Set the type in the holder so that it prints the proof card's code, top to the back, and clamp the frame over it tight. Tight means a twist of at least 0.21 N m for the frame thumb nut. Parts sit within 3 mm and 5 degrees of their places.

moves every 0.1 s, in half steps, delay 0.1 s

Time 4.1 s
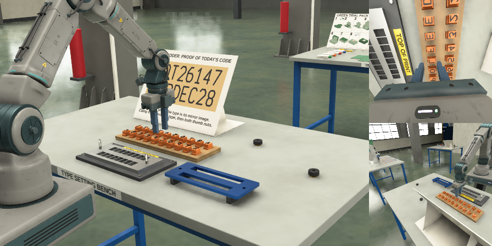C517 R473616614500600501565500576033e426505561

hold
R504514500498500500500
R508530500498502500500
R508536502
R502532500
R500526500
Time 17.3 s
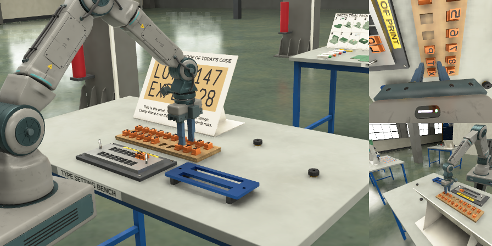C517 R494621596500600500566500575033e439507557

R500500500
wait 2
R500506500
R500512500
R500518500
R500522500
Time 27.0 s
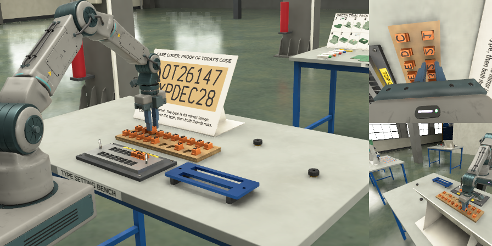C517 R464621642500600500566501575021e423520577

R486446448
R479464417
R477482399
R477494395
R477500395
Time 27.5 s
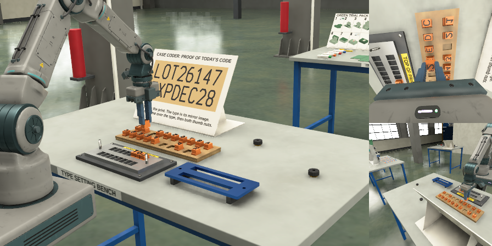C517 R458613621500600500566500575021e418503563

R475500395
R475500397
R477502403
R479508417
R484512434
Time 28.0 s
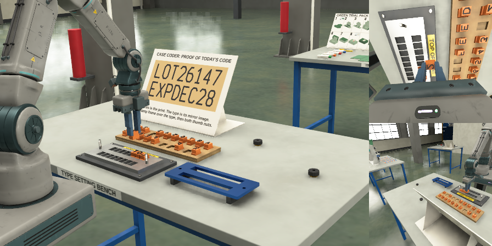C517 R452613597500600500566500575021e414493550

R491516460
R497516482
R500512494
hold
hold
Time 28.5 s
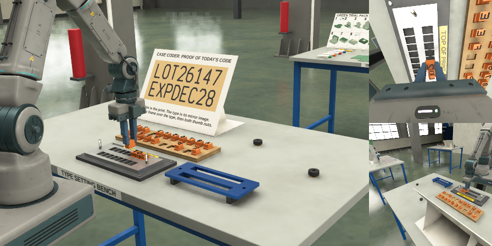C517 R450617589500600500566501575021e414491547

hold
hold
R500512500
R500524500
R500526500
R500520500
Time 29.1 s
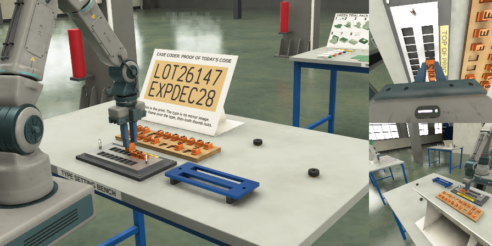C517 R450621590500600500566501575021e415493549

R500516500
R500516500
R500516500
R500516500e512506506
R500510500
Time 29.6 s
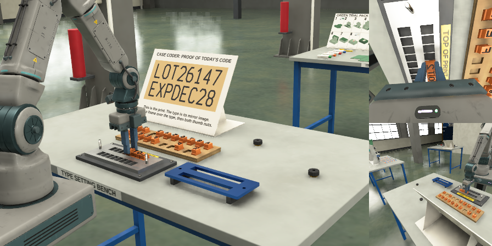C517 R450625590500600500566501575021e417495551

hold
hold
R500502500500500500515
R500502500500500500512
hold
hold
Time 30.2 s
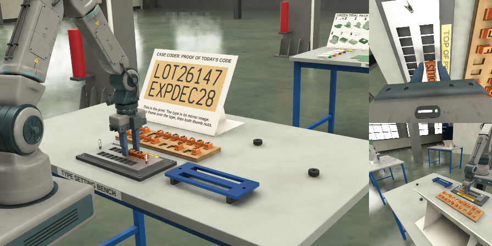C517 R450626590500600500566500575033e418495552

hold
hold
R500488500
R502474502
R518458513
R539452529
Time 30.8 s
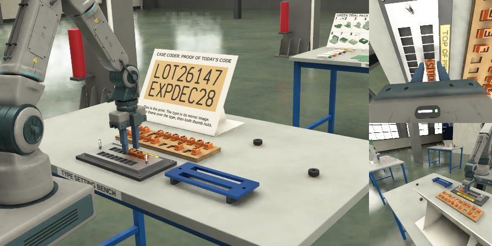C517 R452621591500600500566500575033e417494549

R564466546
R582486559
R590498567
R592500569
R590502567
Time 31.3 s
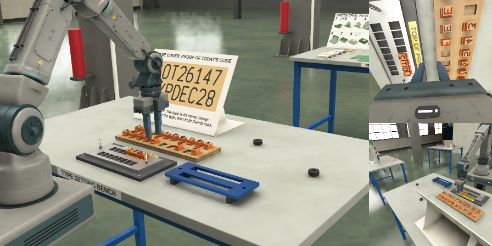C517 R473616606499600499566501575033e426502558

R586504563
R574514554
R557522542
R535524527
R516520511
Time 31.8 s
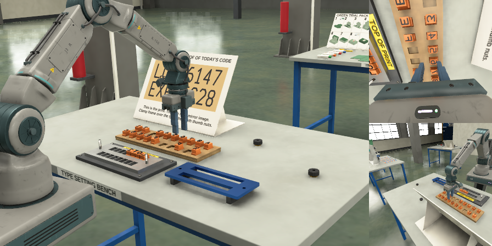C517 R490619618499600499566501575033e436514566

R504512502
hold
hold
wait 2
R498506500
R500512500
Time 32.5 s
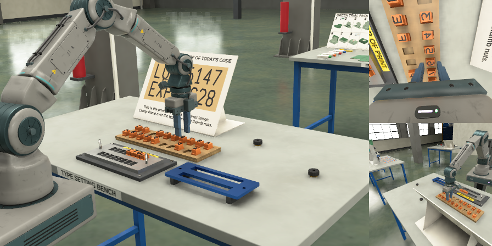C517 R491621619500600500566500575033e438517568

R500518500
R500520500
R500518500
R500510500
R500504500
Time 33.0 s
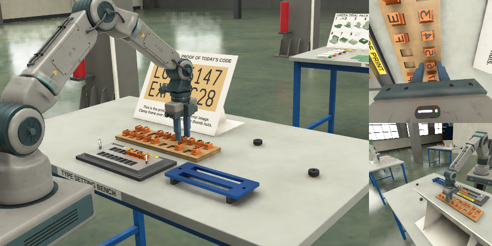C517 R491626619499600500566501575033e438519569

hold
R500500500500500498467
hold
R500500500500500500500
R500500500
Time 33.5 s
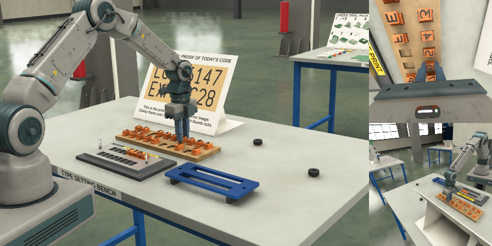C517 R491626619500600500566500575021e438519569

hold
hold
R500490500
R500476498
R494456496
R484442491
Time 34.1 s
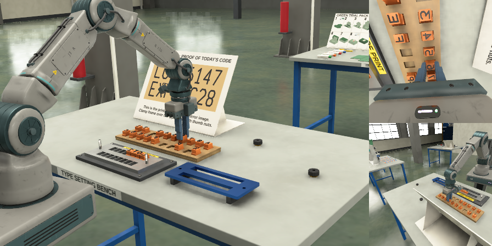C517 R491624619500600500566500575021e438518568

R459446475
R433462458
R416480451
R412492447
R410500447
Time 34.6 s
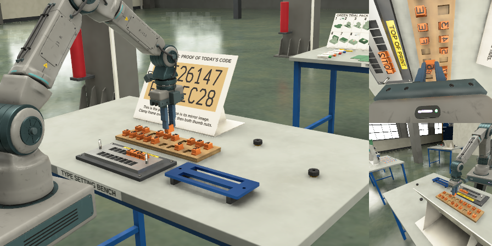C517 R475613610500600500566499575021e425502558

R410500447
R412500449
R418502451
R433508458
R447514468
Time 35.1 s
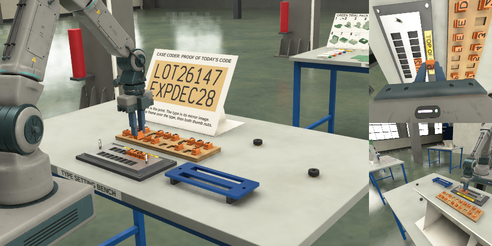C517 R452613596501600500566500575021e413492548

R469518481
R486516492
R496510498
hold
hold
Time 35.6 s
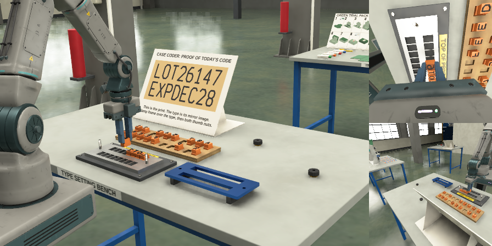C517 R446617593500600500566500575021e412492548

hold
hold
R500512500
R500524500
R500526500
R500520500
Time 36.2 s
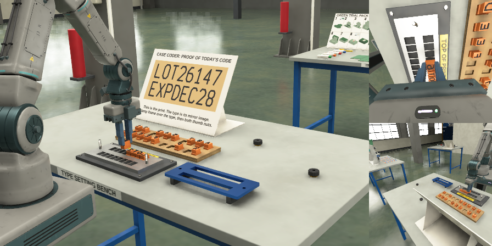C517 R446619593500600500566500575021e413493550

R500516498
R500514500
R500516500
R500516500
R500510500
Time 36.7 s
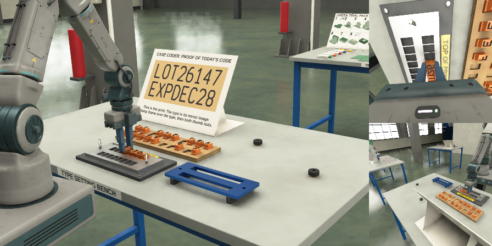C517 R446624593500600500566500575021e414495553

R500504500
hold
hold
R500502500500500500514
R500502500500500500512
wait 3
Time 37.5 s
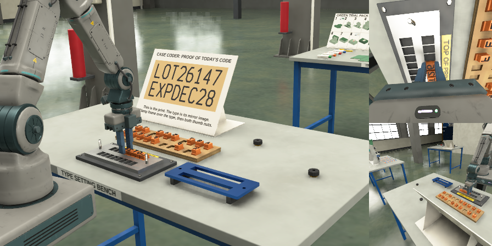C517 R446625593500600500566500575029e415496554

hold
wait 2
R500486500
R500472504
R501458522
R502454546
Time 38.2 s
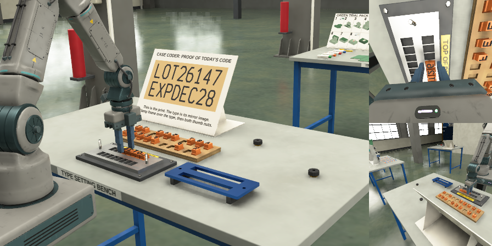C517 R446622594500600500566500575033e413494551

R505468578e501512518
R507486600e510530546
R508498612e508542560
R506500614e504548564
R504500614
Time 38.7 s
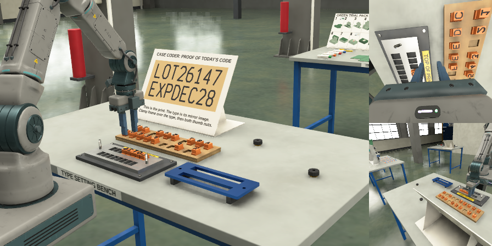C517 R448616614500600499566500575033e414499559

R506500614
R506502612
R506504608
R505514592
R504522570
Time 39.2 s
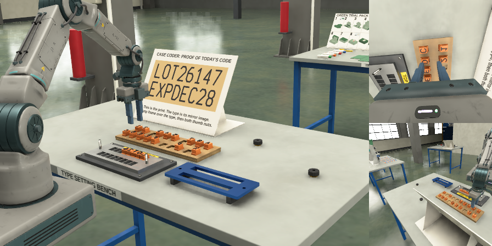C517 R450616644500600499566501575033e415516576

R503524540
R501520518
R500512506
hold
hold
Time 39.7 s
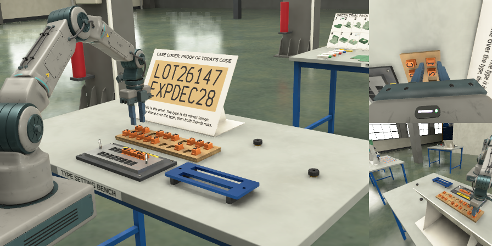C517 R451621655500600499567500575033e417526583

hold
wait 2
R500506500
R500512500
R500518500
R500520500
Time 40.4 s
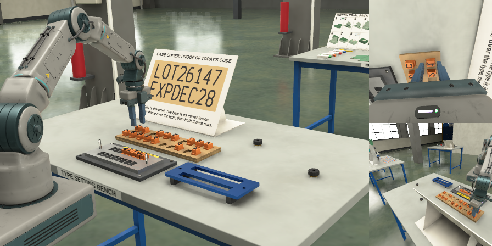C517 R451623655500600500567500575033e417526583

R500516500
R500510500
hold
hold
R500500500500498500467
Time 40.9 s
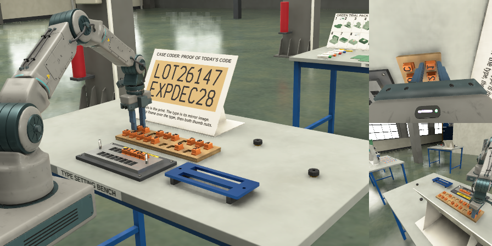C517 R451626655500600500567500575033e417528584

hold
hold
hold
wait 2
R500488498
R500474496
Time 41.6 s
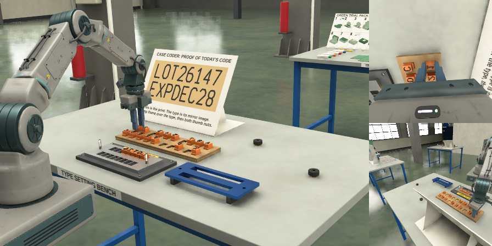C517 R451625655500600500566500575021e417528584

R500450488
R497436474
R494446440
R489468408
R486486392500502502500
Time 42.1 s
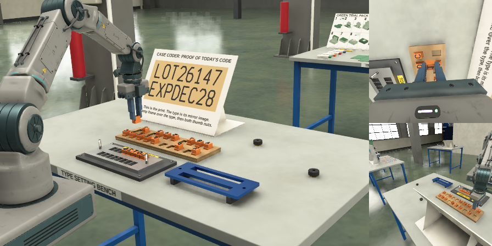C517 R449613643500600500566500575021e414513574

R484494388
R486498388
R486498388
R486500390
R487502394
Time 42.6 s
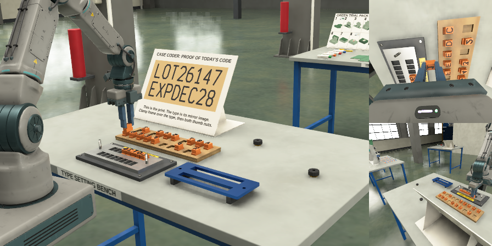C517 R445613613500600501566500575021e411497556

R489508408
R490512428
R495518456
R497518478
R500512492
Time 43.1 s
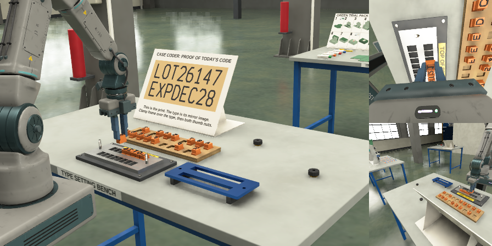C517 R442616597500600500566500575021e410492549

hold
hold
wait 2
R500512500
R500524500
R500526500
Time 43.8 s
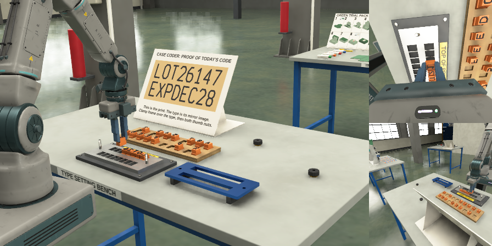C517 R442618596500600500566500575021e411493551

R500520500
R500516500
R500514500
R500516500
R500516500
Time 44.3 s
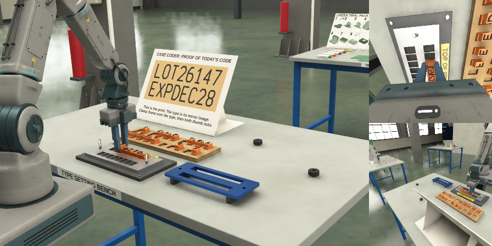C517 R442623597500600500566500575021e413495554

R500512500
hold
hold
R500502500500500500514
R500502500500500500512
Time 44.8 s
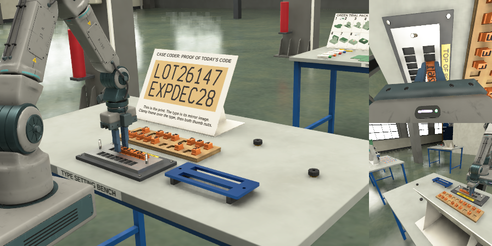C517 R442625597500600500566500575021e413496555

hold
hold
hold
hold
R500488500
R502474502
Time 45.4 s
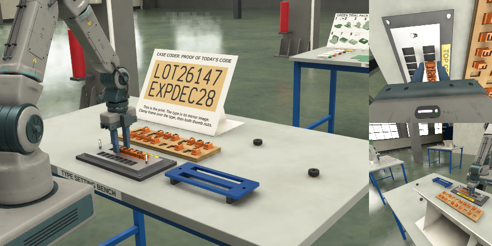C517 R442625597500600500566500575033e413496555

R514458514
R533454533
R556468554
R572486570
R581498579
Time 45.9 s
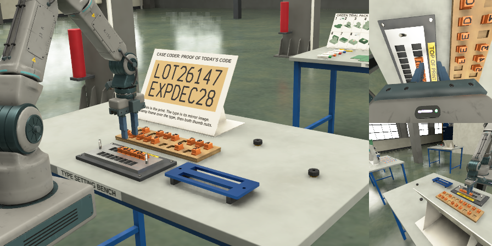C517 R453616607500600500566500575033e416497556

R581500579
R579502577
R574504574
R562514564
R548522548
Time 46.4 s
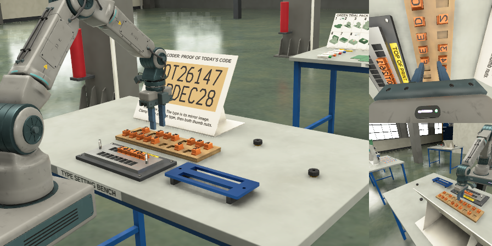C517 R472617625499600500566501575033e425509567

R529524529
R514520512
R504512504
hold
R500500500
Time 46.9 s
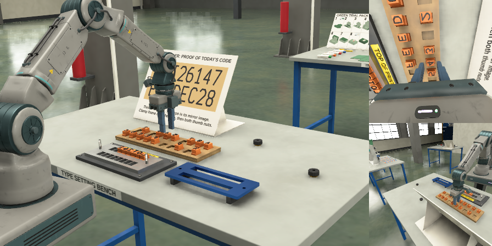C517 R478621631499600500566500575033e430518573

hold
hold
hold
R500506500
R500512500
R500520500
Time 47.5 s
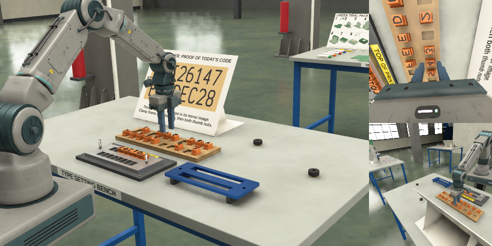C517 R477622631500600500566500575033e430518573

R500520500
R500516500
R500510500
hold
hold
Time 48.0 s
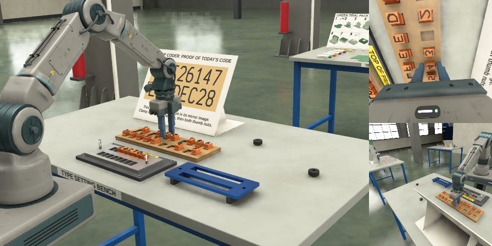C517 R477626631499600500566500575033e431520574

R500500500500500498467
hold
hold
hold
hold
hold
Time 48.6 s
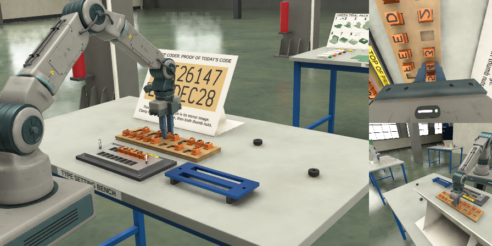C517 R478626631500600500566500575021e430520575

R500490500
R498478498
R496458496e497476482
R488442490
R465444471
R440460452
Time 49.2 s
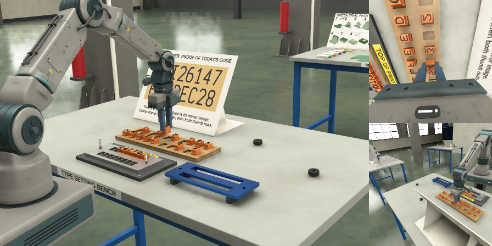C517 R476617629501600500566499575021e427512569

R426478440
R424492436
R422500437498500502500
R422500437
R424500438
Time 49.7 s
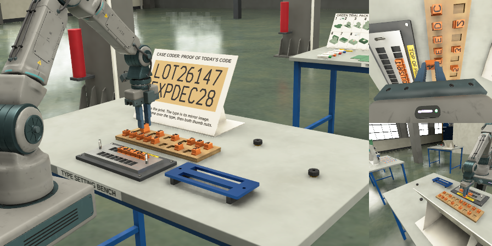C517 R455613614500600500566500575021e415498557

R428502442
R438508452
R453514464
R473518477
R488516488
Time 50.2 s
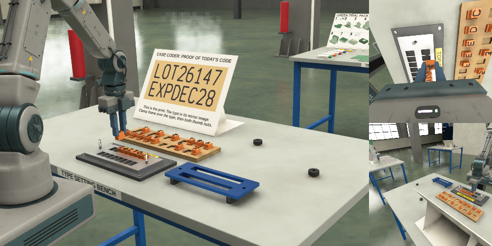C517 R440615601500600500566500575021e409492550

R496510496
hold
hold
hold
hold
R500512500
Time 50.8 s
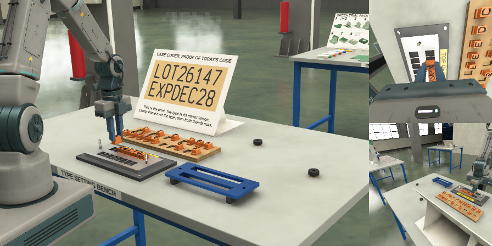C517 R438617600500600500566500575021e409493551

R500524500
R500526500
R500522500
R500516500
R502514500
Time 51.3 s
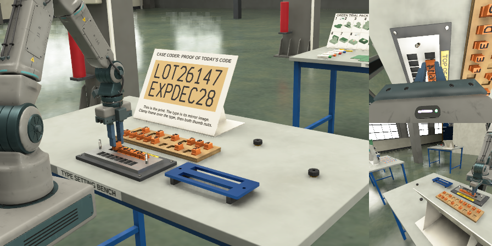C517 R438622600500600500566500575021e410495554

R502516500
R500518500
R500512500
hold
hold
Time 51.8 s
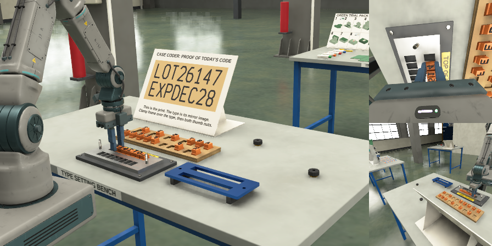C517 R439625600500600500566500575021e411496556

R500502500500500500514
R500502500500500500512
R500500500
hold
hold
hold
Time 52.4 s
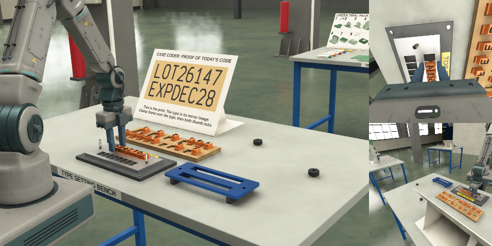C517 R439626600500600500566500575033e411497556

R500488500
R502474500
R520460503
R544454511
R577466518
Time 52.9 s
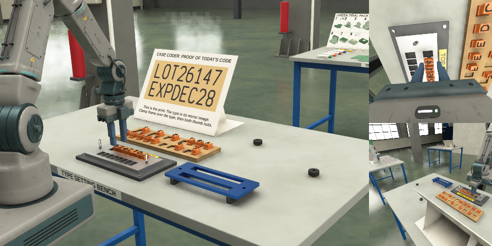C517 R441619600500600500566500575033e410495553

R597484523
R609496524
R611500524
R609500524
R609502524
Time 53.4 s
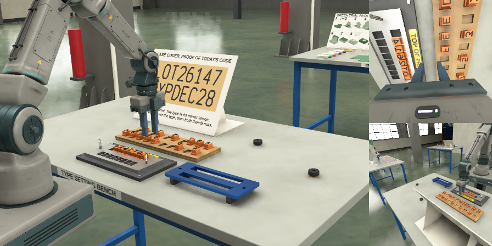C517 R471616607500600500566501575033e425502559

R607502525
R603504523
R587512519
R567522516
R538524509
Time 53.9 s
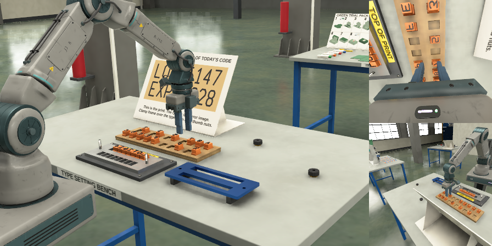C517 R494618612499600500566501575033e437512563

R516522503
R504512502
hold
R500500500
hold
hold
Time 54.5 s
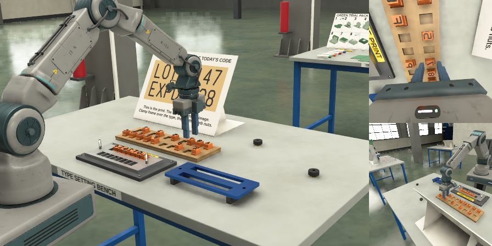C517 R498621613500600500566500575033e441517566

hold
R500506500
R500512500
R500518498
R500520498
R500518500
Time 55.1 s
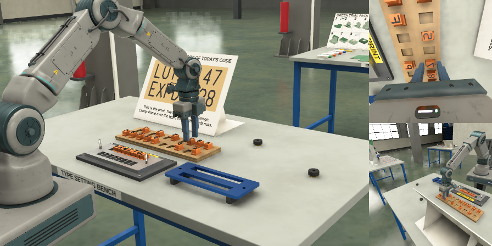C517 R497624613500600500566500575033e441518566

R500510500
R500504500
hold
R500500500500500500467
hold
hold
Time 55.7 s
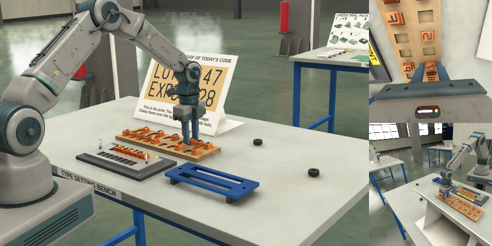C517 R498626613500600500566500575024e442519567

hold
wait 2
R500490500
R498476500
R494454498
R482440497
